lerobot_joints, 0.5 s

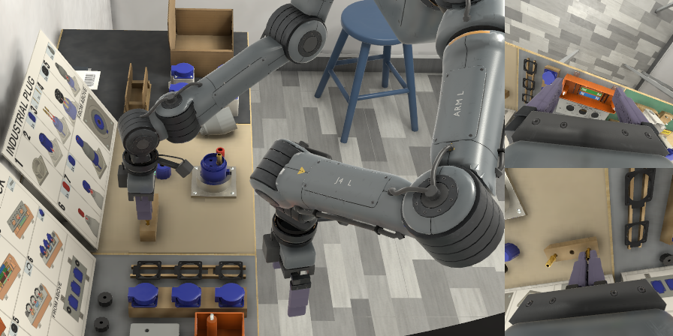R joints 18 -10 -18 56 15 -76 16, 495 -71 69, 0 0 -100, 18 98 0, 8. L joints 54 64 -91 122 -68 -31 142, 290 290 212, 0 0 -100, 0 100 0, 94. Torso joints 679. Base. Camera 573 1152 1271, -18 -73 -66, -98 21 3
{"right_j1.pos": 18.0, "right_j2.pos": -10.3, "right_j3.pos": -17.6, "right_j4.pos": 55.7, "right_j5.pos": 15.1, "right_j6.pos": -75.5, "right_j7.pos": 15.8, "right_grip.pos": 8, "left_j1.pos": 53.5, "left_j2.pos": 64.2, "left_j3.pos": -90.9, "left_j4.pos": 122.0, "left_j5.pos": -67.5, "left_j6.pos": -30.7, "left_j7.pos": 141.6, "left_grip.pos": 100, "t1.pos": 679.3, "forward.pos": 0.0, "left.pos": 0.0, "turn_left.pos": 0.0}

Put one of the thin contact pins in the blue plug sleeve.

{"right_j1.pos": 16.4, "right_j2.pos": -9.1, "right_j3.pos": -19.6, "right_j4.pos": 63.0, "right_j5.pos": 16.6, "right_j6.pos": -81.1, "right_j7.pos": 15.5, "right_grip.pos": 0, "left_j1.pos": 53.5, "left_j2.pos": 64.2, "left_j3.pos": -90.9, "left_j4.pos": 122.0, "left_j5.pos": -67.5, "left_j6.pos": -30.7, "left_j7.pos": 141.6, "left_grip.pos": 100, "t1.pos": 679.3, "forward.pos": -0.1, "left.pos": -0.2, "turn_left.pos": 0.0}
